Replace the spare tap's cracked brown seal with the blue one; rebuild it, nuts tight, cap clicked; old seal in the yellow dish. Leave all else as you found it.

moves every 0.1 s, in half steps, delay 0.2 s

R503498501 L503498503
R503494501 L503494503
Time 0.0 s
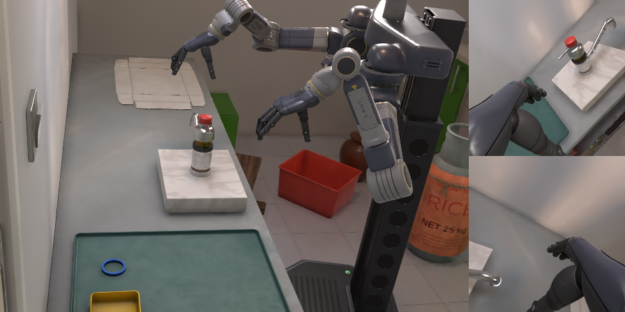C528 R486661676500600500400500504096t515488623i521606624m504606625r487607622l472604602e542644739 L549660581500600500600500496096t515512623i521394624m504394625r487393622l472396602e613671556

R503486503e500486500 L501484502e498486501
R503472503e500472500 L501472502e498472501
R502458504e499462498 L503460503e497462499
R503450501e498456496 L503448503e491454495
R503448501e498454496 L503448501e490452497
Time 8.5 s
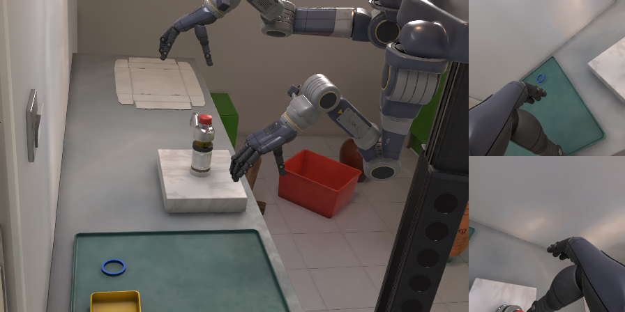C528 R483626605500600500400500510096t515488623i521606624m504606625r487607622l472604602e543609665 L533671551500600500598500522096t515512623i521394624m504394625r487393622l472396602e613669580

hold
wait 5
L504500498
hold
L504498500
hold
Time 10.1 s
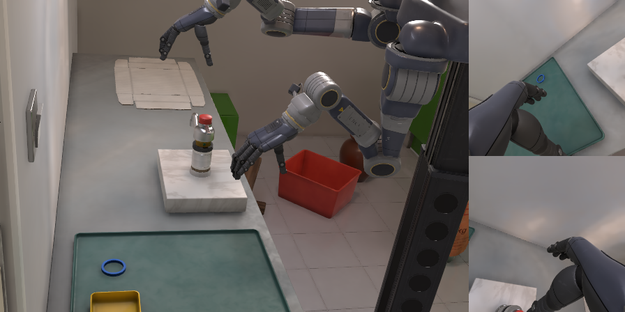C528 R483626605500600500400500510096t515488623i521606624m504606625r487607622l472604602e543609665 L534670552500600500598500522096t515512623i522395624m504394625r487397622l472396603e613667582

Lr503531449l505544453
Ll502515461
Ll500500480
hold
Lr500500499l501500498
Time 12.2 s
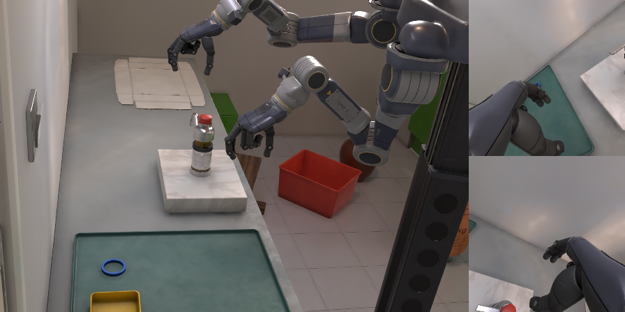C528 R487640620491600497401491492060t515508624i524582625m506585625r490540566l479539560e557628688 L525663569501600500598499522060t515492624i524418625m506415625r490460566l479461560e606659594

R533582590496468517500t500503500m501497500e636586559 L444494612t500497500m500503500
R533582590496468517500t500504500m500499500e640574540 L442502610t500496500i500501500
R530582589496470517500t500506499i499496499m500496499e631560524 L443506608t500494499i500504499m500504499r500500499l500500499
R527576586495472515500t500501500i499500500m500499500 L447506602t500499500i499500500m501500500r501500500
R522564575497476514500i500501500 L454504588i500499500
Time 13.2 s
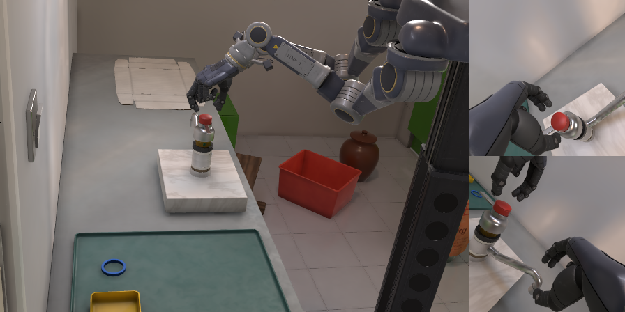C528 R499675660471594482420465451045t515516624i524577625m507577625r490540566l479539560e607655702 L499662618500600499598500522046t515484624i524423625m507423625r491460566l479461559e594643607

hold
hold
hold
hold
hold
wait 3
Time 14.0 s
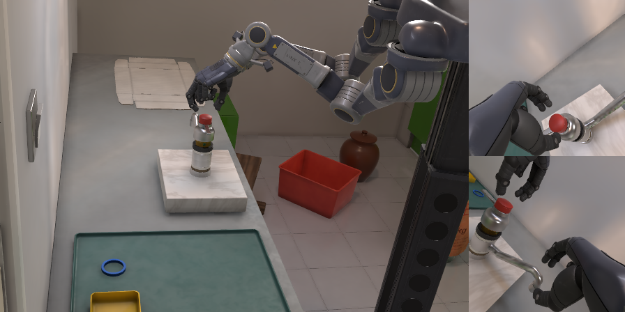C528 R500676661471594482420466450046t515517624i524577625m507577625r490540566l479539560e607655702 L499662618500600500598500522046t515483624i524423625m507423625r490460566l478461559e594643607

R503498497 L500498496
R505496496
hold
L503498497
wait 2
Le491508493
L501498497e477524477
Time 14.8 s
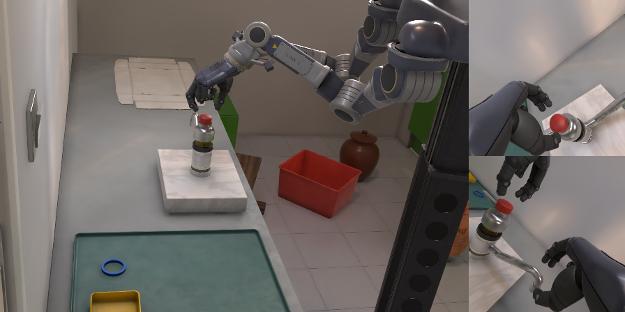C528 R500676660471594482420466450046t515517624i524577625m507577625r490540566l479539560e607655702 L499662618500600500598500522046t515483624i524423625m507423625r490460566l478461559e594643607

Le469534467
Le466534464
Le466530464
Le465526462
Le465522462
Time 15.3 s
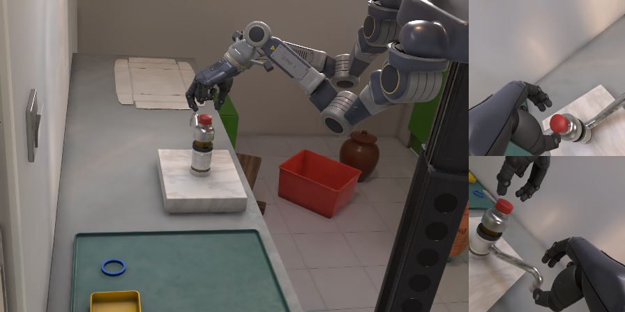C528 R500676660471594482420466450046t515517624i524577625m507577625r490540566l479539560e607655702 L498662618500600500598500522046t515483624i524423625m507423625r490460566l478461559e588650600

Le466518464
Le466516464
Le467512466
L503500497
hold
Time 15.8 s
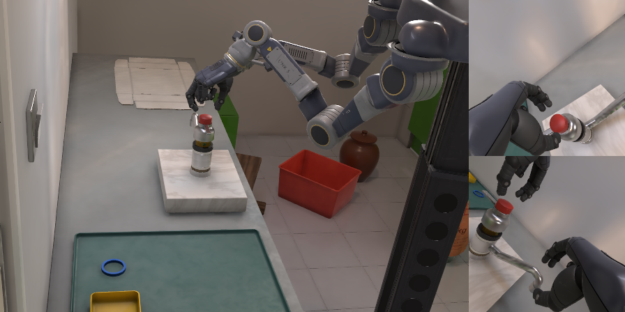C528 R500676660471594482420466450046t515517624i524577625m507577625r490540566l479539560e607655702 L499662618500600500598500522046t515483624i524423625m507423625r490460566l478461559e577656588

hold
hold
hold
L503518497500504500500
L503538497500506500500t500496500i500504500m500504500
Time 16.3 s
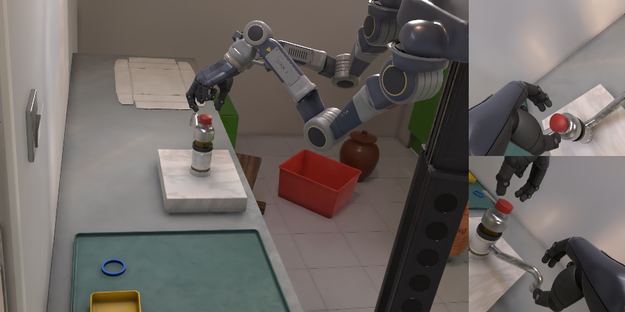C528 R500676661471594482420466450046t515517624i524577625m507577625r490540566l479539560e607655702 L499662618500600500598500522046t515483624i524423625m507423625r490460566l478461559e577657588

L502544495500504500500t500489500i500512500m500512500
L503534497t500489500m500512500
L503520497t500490500m500507500
Lt501495499i499503499m499503499
Lt502480494i498510497m499510496r500499498l501499498
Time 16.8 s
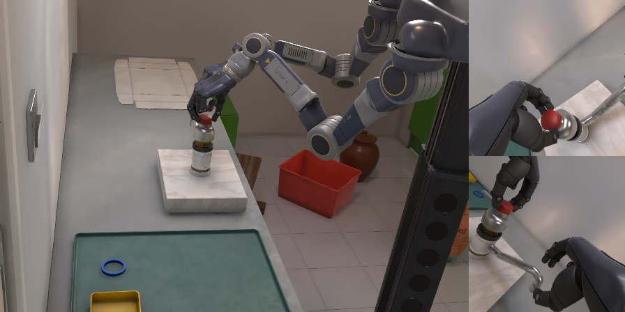C528 R500675660471594482420466450046t515517624i524577625m507577625r490540566l479539560e607655702 L499670618500600500598500519030t515476624i524431626m507432626r490460566l478461559e579660585

Lt504466486i497518494m499517492r500500497
Lt505463484i498520493m499518491r500500497l501500497
Lt505462484i498521493m499519492r500500497l500500498
Lr500500497l500500498
Lt506463484i496521493r500500497l500499498
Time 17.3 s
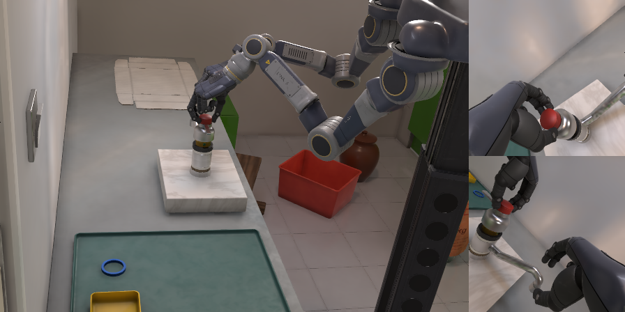C528 R500676660471594482420466450046t515517624i524577625m507577625r490540566l479539560e607655702 L499670618500600500598500519026t514474624i525432625m505433624r490460563l479460556e580661584

L501502497r500499497l501499498
L501494497
L503484497r500499497l500499498
L503476497
L501468497
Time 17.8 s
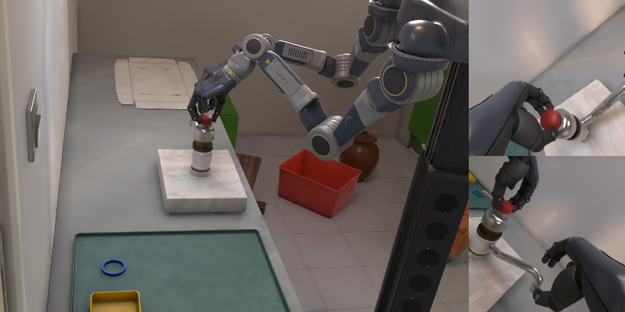C528 R500676660471594482420466450046t515517624i524577625m507577625r490540566l479539560e607655702 L499670618500600500598500519026t514474624i524432625m504433625r490459559l479459553e580660584

L504472498r500499499l500500499
L504474498
R501500497
L501496497t503463484r500499499
L501498497
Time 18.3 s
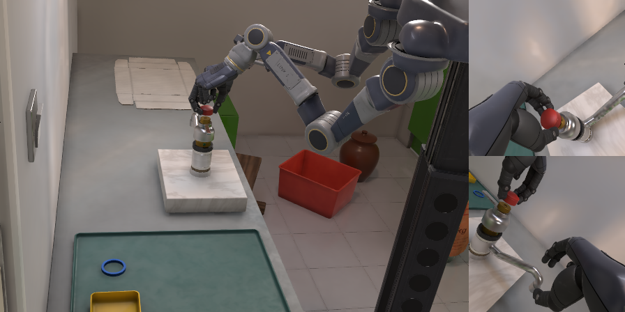C528 R500675660471594482420466450046t515517624i524577625m507577625r490540566l479539560e607655702 L499663618500600500598500519026t516474624i524432625m504434625r490458557l478459551e578658587

hold
L502498495t503465485i497521493m501517493
L502498480t502470488i497519494m502515494
L501498456t502473490i497517495m502513495
L502504426t502474492i497516496m501512496
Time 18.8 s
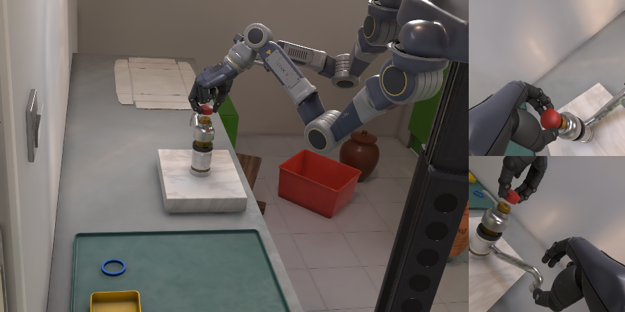C528 R500676660471594482420466450046t515517624i524577625m507577625r490540566l479539560e607655702 L499663617500600500598500519026t515474624i525432625m505434625r490458556l478459551e577658587

L501512402t502475492i497514496m500511496
L500526390t502476493m499510496
L501542387t503477493i498513496
L502560393500498500500t503478493
L502572400i498512497m500509497
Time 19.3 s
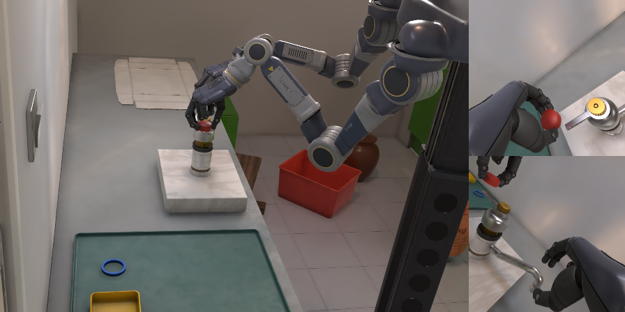C528 R500676660471594482420466450046t515517624i524577625m507577625r490540566l479539560e607655702 L499667594500600500598500519027t514475624i523432625m506433625r490458556l478459551e579665577

L502578404
L501580407t503479494
L501582407500498500500
L502582406
L502578410t502479494
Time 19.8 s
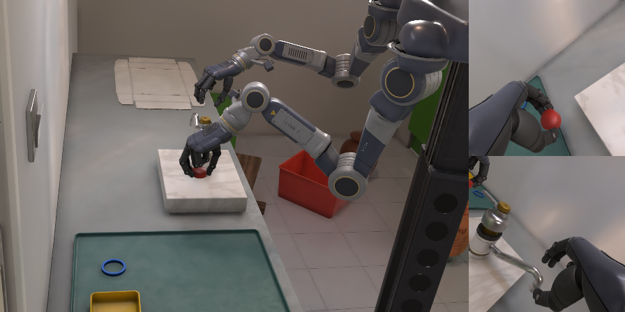C528 R500676660471594482420466450046t515517624i524577625m507577625r490540566l479539560e607655702 L499688568500600500598500520028t515475624i523432626m506433625r490458556l478459551e590674561

L501574418
L501570439
L502564462
L503564481
L501566493
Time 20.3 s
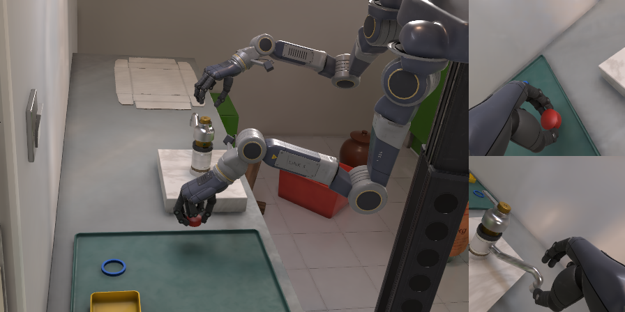C528 R500676660471594482420466450046t515517624i524577625m507577625r490540566l479539560e607655702 L499710547501600500598499521028t515475624i523432626m506433625r490458556l478459551e600677551

L502552499
L502532499t501484496i499509497m500506498
L502514499t500495499i500503499m500502499
Lt500501500i500499500m500499500
Lt500502500i500498500m500498500
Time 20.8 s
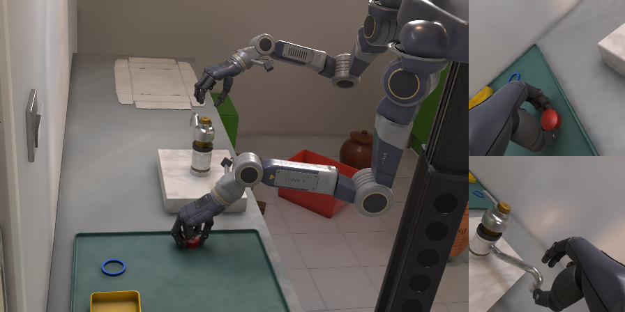C528 R500676660471594482420466450046t515517624i524577625m507577625r490540566l479539560e607655702 L498721546500600500598500521028t514476624i523432625m506433625r490458556l478459551e602677550

Lt500503500i500496500m500497500
Lt500504500i500495500m500495500
Lt501509500i500490500m500490500r500500503l500501501
Lt501510501i500490501m501489501r500501504l501502505
Lt501510501i500490501m501491501r500500505l500501504
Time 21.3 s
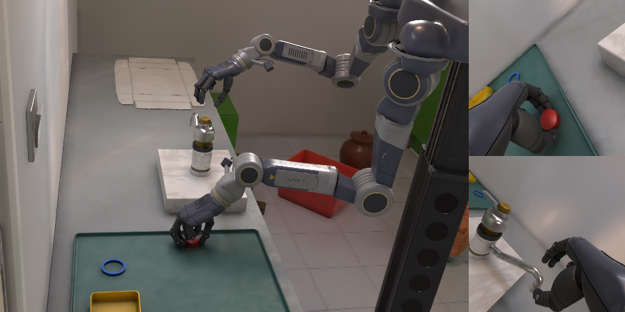C528 R500676660471594482420466450046t515517624i524577625m507577625r490540566l479539560e607655702 L498721546500600500598500521036t514478623i523428625m506427625r490458557l478459551e602677550

Lt501508501m501494501r500501504
Li501494500r500500503l500500502
Lt500505500
L504508498t500501500r500501504l501501504
L504496498t500490499i500505500m500503500r500501502l501500502
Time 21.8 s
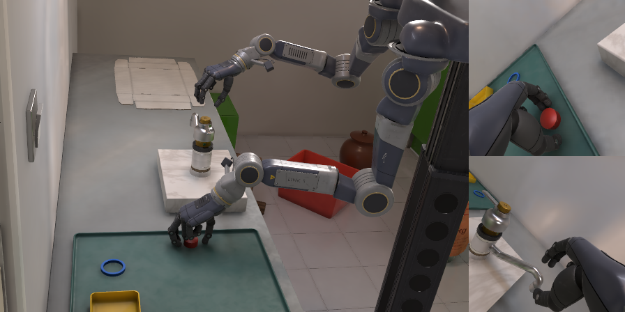C528 R500676660471594482420466450046t515517624i524577625m507577625r490540566l479539560e607655702 L498721546500600500598500521051t516486624i524419625m507421625r490458563l478460556e602677550

L504478498t500481497i499510499m499508498r500500498l501500499
L503448501t501477496i499512499m499511498
L501418508t499507501i500499500m500499501r500500502l500500501
L502406527500520500500r500501503
L504406557500554500500r500500502
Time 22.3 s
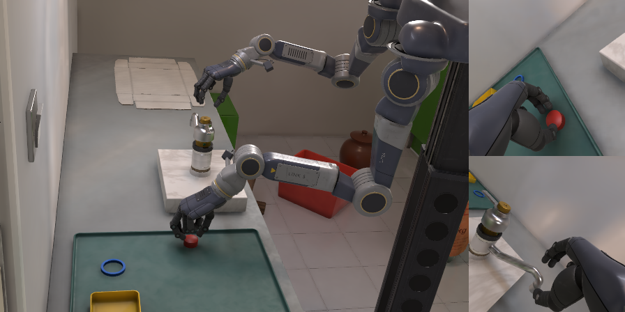C528 R500676660471594482420466450046t515517624i524577625m507577625r490540566l479539560e607655702 L499714546500600500598500521023t516467622i523429624m506429624r490459563l479461557e602677550

L502410579502578499500t500497500i500504500m500505500r500500501
L500412589502588499500i500504500m500505500e435484536
L500412595500592500500t500494500i500504500m500505500
L503412596500592500500i500504500m500503500
L503414596502590499500t500497499i500501500m500502499r500500499
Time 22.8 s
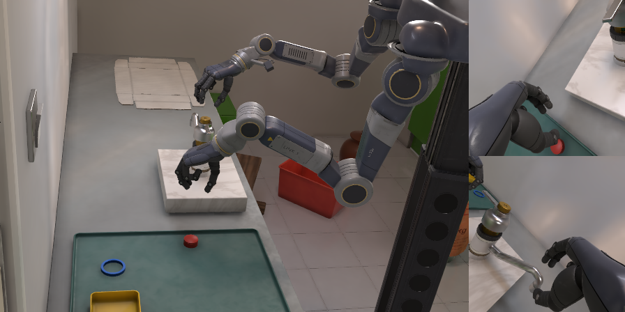C528 R500676660471594482420466450046t515517624i524577625m507577625r490540566l479539560e607655702 L499689565500600500593500462034t515477624i524427625m506428625r490459566l479461559e591675556

L503414596502590499500t500500501i500502500m500501500r499500500
L502424601502592499500t500496499m500503499
L503440607502594499500t501488497i499506499m500507498r500500497l500500498
L502464610500590500500t500501500i500501500m500499500r501500500l500500501
L502486610500586500500r500500501e442432539
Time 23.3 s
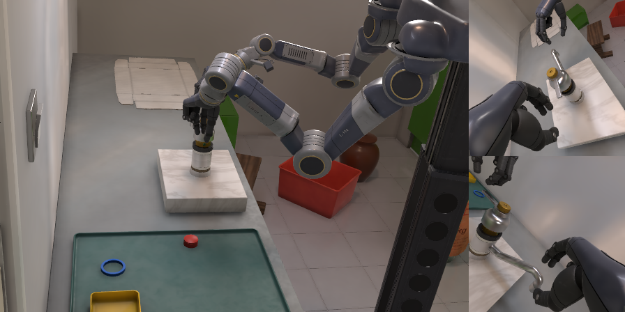C528 R500676660471594482420466450046t515517624i524577625m507577625r490540566l479539560e607655702 L499667592500600500531500405026t515473624i524430625m506432625r490460566l479461559e567663564

L504500594502572499500l500500501e457438537
L504506568502550499500
L504506535502526499500
L503502512503510501500
L502500499
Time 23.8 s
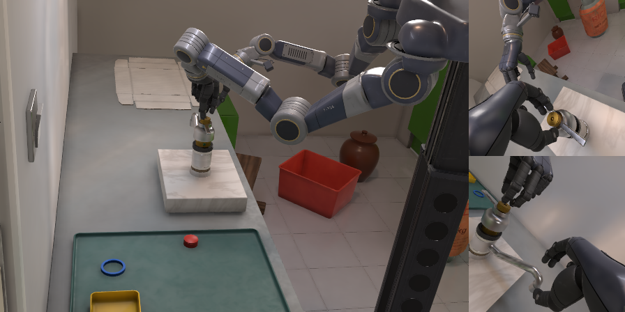C528 R500676661471594482420466450046t515517624i524577625m507577625r490540566l479539560e608655702 L499665617500600499468499405029t515475624i524431625m506431625r490460566l478461560e552647573

hold
hold
L501508497
L501516497t500496500i500503500m500503500
L502518495t500495500m500504500
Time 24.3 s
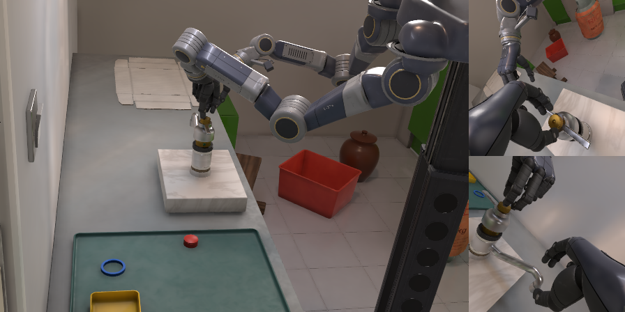C528 R500676660471594482420466450046t515517624i524577625m507577625r490540566l479539560e608655702 L499665618500600500466500406029t515475624i524431625m506431625r490460566l478461560e552646574

L502516495t500495500i500504500m500504500
Lt500496500i500504500m500504500
L502502499t500499500m500499500
Lt500497499i500501500m500501499
Lt501490497i499503499m500505498r500500498l501500498
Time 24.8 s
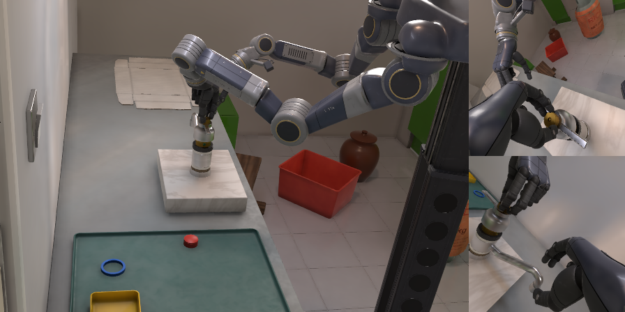C528 R500676660471594482420466450046t515517624i524577625m507577625r490540566l479539560e608655702 L499669617500600500466500406021t515471625i524436625m506434625r490460566l478461560e553647573

Lt501484495i499505498m500507498r500500497
Lt501488497m500505499r500500497l501500497
L503498497500496500500m500506499r500500497
L504498498500476500500m499506498r500500497l501500498
L502500499500450500500r500500497l500500498
L504500498500418500500
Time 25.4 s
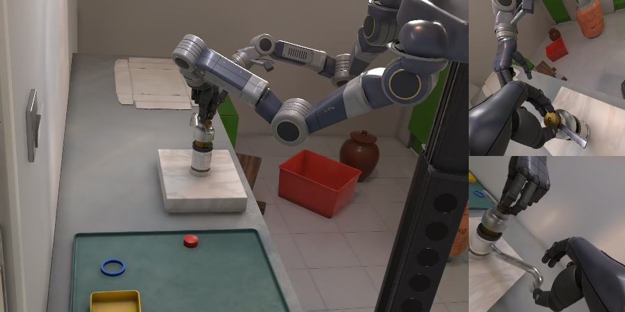C528 R500676660471594482420466450046t515517624i524577625m507577625r490540566l479539560e607655702 L499669617500600500467500406019t515469624i524436625m507434625r490460562l479461556e553647573

L504500498500396500500t501486496i499505499m500507498r500499497l500500498
L501500497500386500500t501484495i499506499l500499498
L501500497500382500500t501483494i499507498m500508497r500499498l500499498e570538512
L501500497500382500500r500499498l500499498
L501500497500384500500m500509497
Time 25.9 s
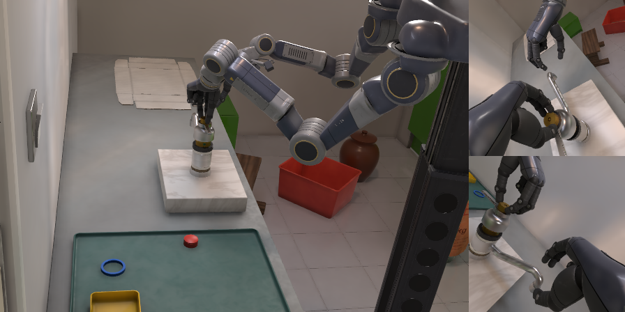C528 R500676660471594482420466450046t515517624i524577625m507577625r490540566l479539560e608655702 L499669618500600500543500410018t515469624i523436625m506435625r490459558l479460553e568660573

L501500497498384501500r500499499l500499499
L501500497498382501500
L500500496500380500500
L500500496500382500500
L500500496498382501500
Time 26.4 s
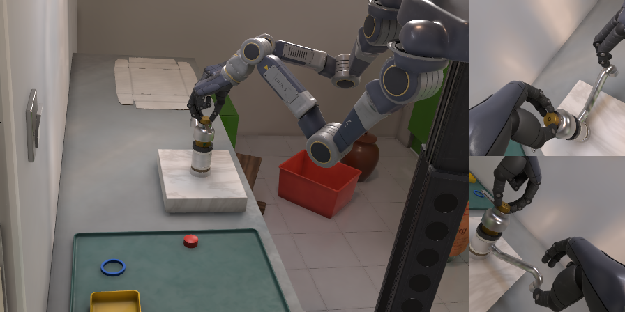C528 R500676660471594482420466450046t515517624i524577625m507577625r490540566l479539560e607655702 L499669618500600500600500496018t515468624i524436625m507435625r490458556l478458551e579662581

L500500496498386501500
L500498496500408500500
L502498495500434500500t501488497i499505499m499507498
L502498495500464500500t500496499i500502500m500502499
L502500495500490500500t500501500i500499500m500499500
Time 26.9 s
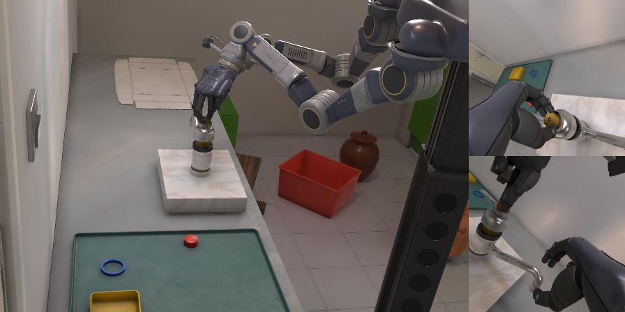C528 R500676661471594482420466450046t515517624i524577625m507577625r490540566l479539560e607655702 L499669618500600500555500583018t515469624i524436625m507435625r490458556l478458551e572646596

L503500497501522502500t500502500i500498500m500498500
L503500497501552502500i500497500m500497500
L503500497502582499500t500501500
L503500497502604499500m500499500
L503498497500614500500
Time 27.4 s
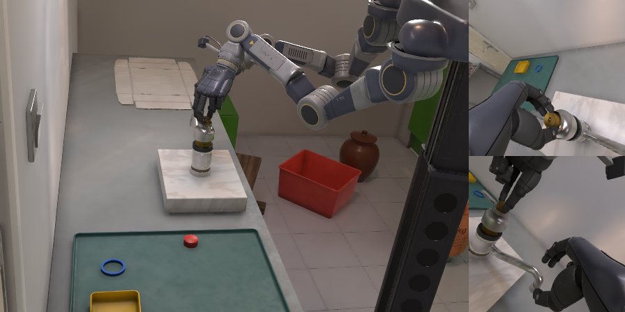C528 R500676660471594482420466450046t515517624i524577625m507577625r490540566l479539560e607655702 L499669618500600500557500582023t515472624i524434625m506433625r490458556l478458551e573647595

L503498497500618500500t500501500r500501502l500501501
L501498497500618500500r500502503l500500502e509536453
L501498497501618502500t500502500i500499500r500503503l500500503
L501498497501616502500r500501505l500501503
L500498496502616499500l501503504
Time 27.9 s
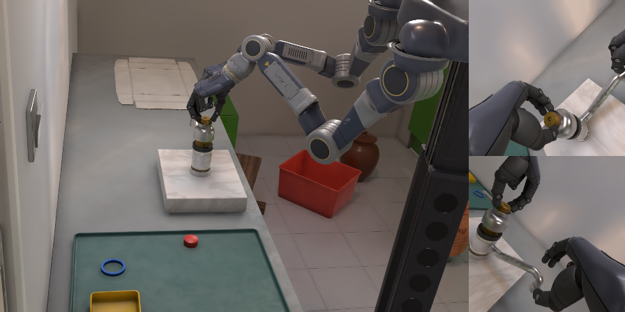C528 R500676660471594482420466450046t515517624i524577625m507577625r490540566l479539560e607655702 L499669618501600500598499481026t515473624i524433625m506431625r490460559l478459553e578663579

L500498496501618497500r500500503l501502504
L501498497502618499500r500500502l501501504
L501498497502618499500r500500502l501500502
L501498497502614499500t500496500i500503500m500504500r500499502l500500501e422438500
L501498497502592499500i500504500m500505500
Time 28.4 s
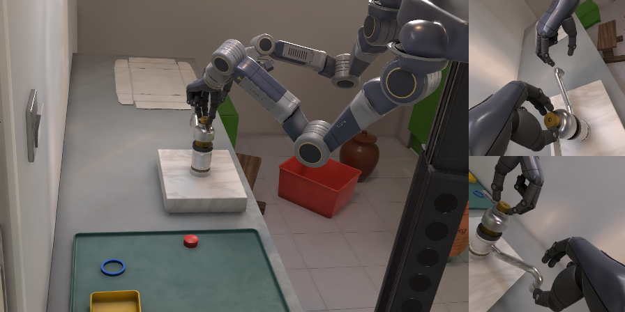C528 R500676660471594482420466450046t515517624i524577625m507577625r490540566l479539560e607655702 L499669618500600499539499408027t515474624i524432625m506431625r490461564l479461558e567660574

L503496497502566499500t500496500i500504500m500505500
L503496497500536500500t499500500i500499500m499500500
L503498497500508500500t500493498i499503499m500502499
L503498497500478500500t501486496i499506498m500506497r500500497l501499498
L503500497500450500500t502482495i499509498m500508497
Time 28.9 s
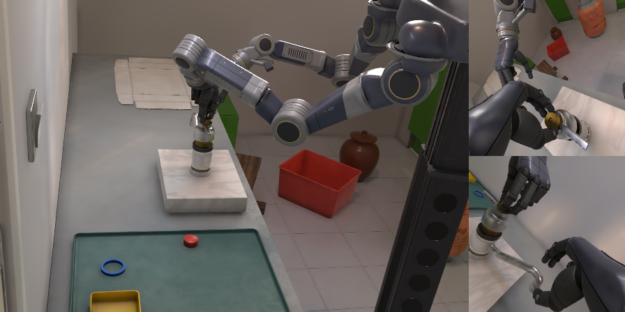C528 R500676660471594482420466450046t515517624i524577625m507577625r490540566l479539560e608655702 L499669618500600500466500406022t515472625i524435625m506436626r490460566l479461559e553647573

L504500498500418500500t502484495r500500497l501499497
L504498498500394500500t503484495i498509498m500509497r500500497
L504500498500384500500m500508497l500500498
L504500498498384501500t503484495i498509497r499500497l500500498e571538514
L504500498498384501500l500500498
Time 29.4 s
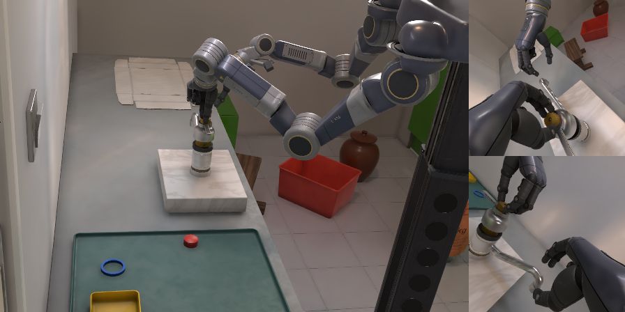C528 R500676660471594482420466450046t515517624i524577625m507577625r490540566l479539560e607655702 L499669617500600500522500402018t514469624i524436625m506437625r491460562l479460556e564657573

L502500499500382500500r500499497l500499498
L502500499500382500500
L502500499498382501500r500499498l500499498
L502500499498382501500
L502500499498382501500
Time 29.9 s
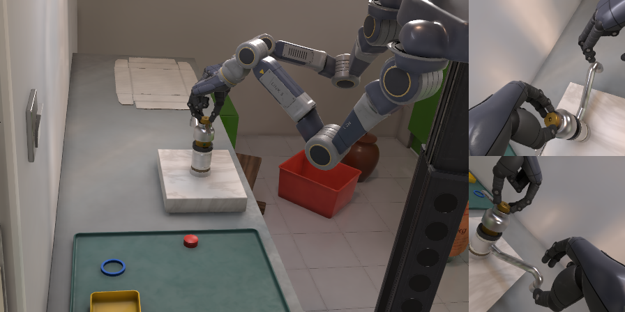C528 R500676660471594482420466450046t515517624i524577625m507577625r490540566l479539560e607655702 L499669617501600501597499475018t514469624i524436625m506437625r490459558l479459553e578663578

L502500499497382499500r500499499l500499499
L502498499497386499500
L502498499498408501500
L501498497498434501500t503487497i499507499m500506498
L501498497497464499500t501496499i500502499m500502499
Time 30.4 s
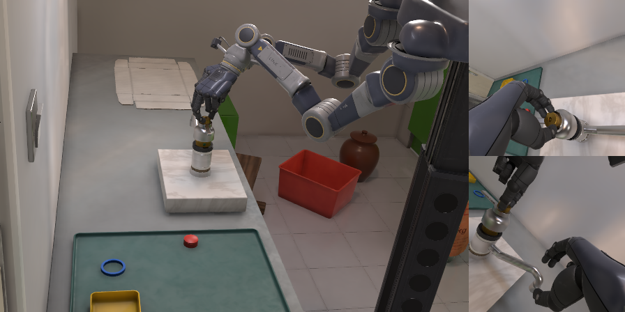C528 R500676660471594482420466450046t515517624i524577625m507577625r490540566l479539560e607655702 L499669618500600501567499574018t514469624i524436625m506437625r490458556l478458551e574650594

L503498497499490498500t500501500i500499500m500499500
L503498497500522500500t500502500i500498500m500498500
L503500497500550500500t500502500i500497500m500497500
L503500497502580499500
L503500497502604499500i500499500
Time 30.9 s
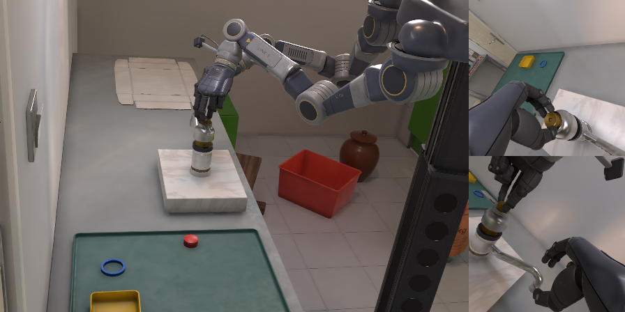C528 R500676660471594482420466450046t515517624i524577625m507577625r490540566l479539560e607655702 L499669618500600500547500588022t514472624i524434625m506435625r490458556l478458551e571644597

L503498497500616500500
L503498497500618500500t501501500r500501501l500501501e521550446
L501498497500618500500m500499500r500501504l500500503
L501498497501616502500l501502505
L500498496503616501500t500501500r500500504
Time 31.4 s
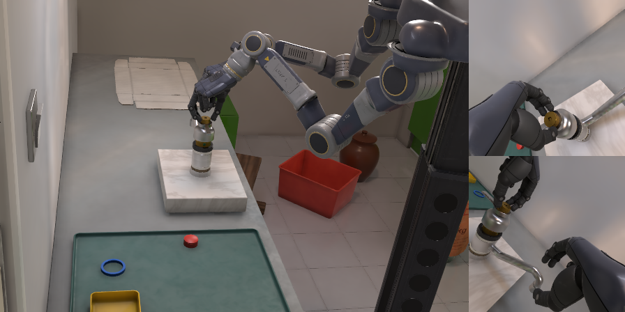C528 R500676660471594482420466450046t515517624i524577625m507577625r490540566l479539560e607655702 L499669618501600500599499514025t514473624i524433625m506433625r490458556l478458551e579661584

L500500496502618499500i499499500r500500504l500500502
L501498497500618500500l500500502
L501498497500616500500
L501498497501618497500r500500502l500500502e423448497
L500498496501614497500t501496500i500504500m500504500r500501503l501501502
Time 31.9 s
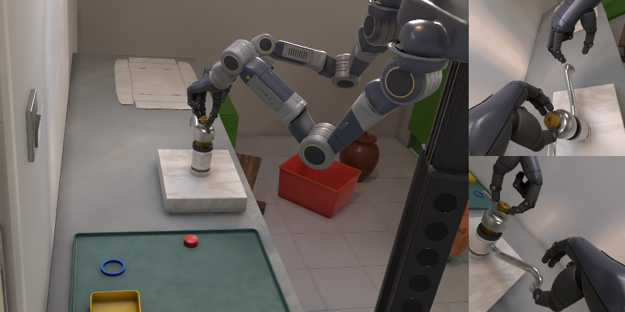C528 R500676660471594482420466450046t515517624i524577625m507577625r490540566l479539560e607655702 L499669618500600499558500418027t514474624i524432625m506432625r490459563l478459556e571662575

L503496497502594499500
L502498495502566499500t500496500i500505500m500505500
L503498497502536499500t500498500i500501500m500501500
Lt500491498i500504499m500503499r500500498l500500499
Lt501484495i499507497m500506497r500500497l500500497
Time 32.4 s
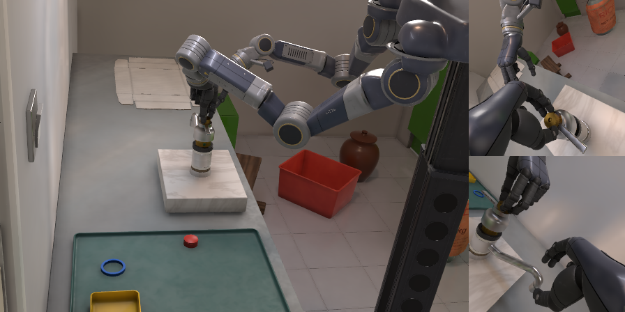C528 R500676660471594482420466450046t515517624i524577625m507577625r490540566l479539560e608655702 L499669618500600500471500404022t515472624i523435625m506436625r490460566l479461559e554648573

Lt502482494i499508497m500507496
L503498497500498500500t502483495i499509498m499508497r500500497l501500497
L504498498500480500500t502485496i499509498r500500497
L504498498498456501500t502486496l500500498
L504498498498424501500m500507498r499500497l500500498
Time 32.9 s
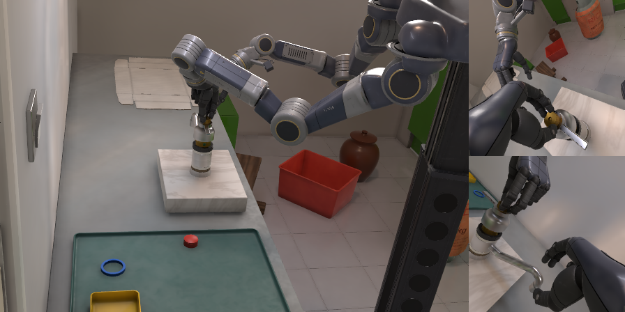C528 R500676660471594482420466450046t515517624i524577625m507577625r490540566l479539560e608655702 L499669617500600500466500406018t515469624i524435625m506436625r491460563l479461556e553647573

L504500498500398500500t502486496i498508498m500506498l500500498e568556509
L504500498501386502500r500499497l500499498
L504500498500384500500i499507498
L504500498500384500500l500499499
L502500499498382501500r500499499l500499499
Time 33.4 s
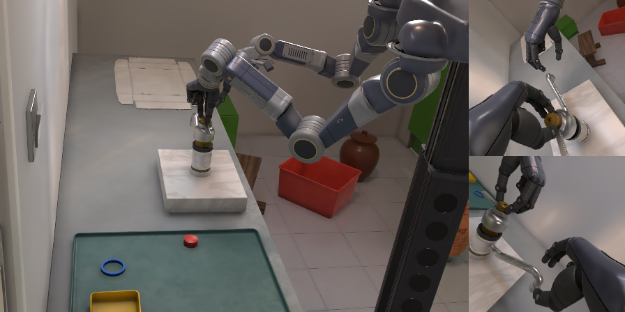C528 R500676660471594482420466450046t515517624i524577625m507577625r490540566l479539560e608655702 L499669617500600500539500408018t514470624i523436625m506437625r490460558l479460553e567659574

L502500499498382501500
L502500499498382501500
L502500499498382501500t503487496r499499499l500499499
L502500499498382501500
L502500499497382499500
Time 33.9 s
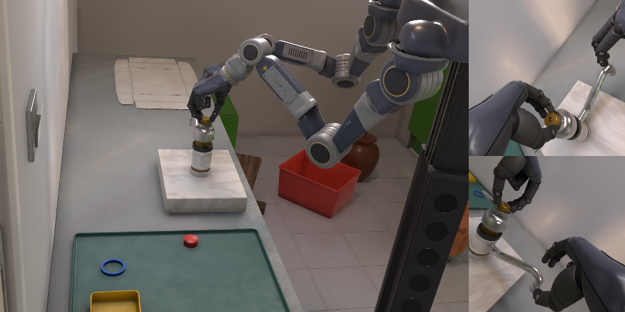C528 R500676660471594482420466450046t515517624i524577625m507577625r490540566l479539560e607655702 L499669617501600501600499493018t514470624i524436625m506437625r490459557l478459551e578663580

L502498499497384499500
L502498499498404501500
L501498497498430501500t503488497i499506498m500504498r500499500
L501498497500458500500t501495499i499503499m500502499
Lt500501500i500499500m500499500r500501500
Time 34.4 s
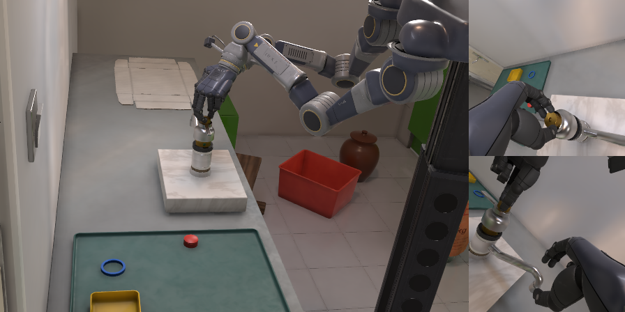C528 R500676661471594482420466450046t515517624i524577625m507577625r490540566l479539560e607655702 L499669618500600500557500582018t515470624i524436625m506437625r490458556l478458551e573647595

L501498497499516498500t500502500i500498500m500498500r500501500e509506501
L503498497499544498500t500503500i500497500m500497500
L503500497500576500500
L503500497500602500500i500498500m500498500r500500501l500500501
L503498497500614500500t501501500r500501502l500502504
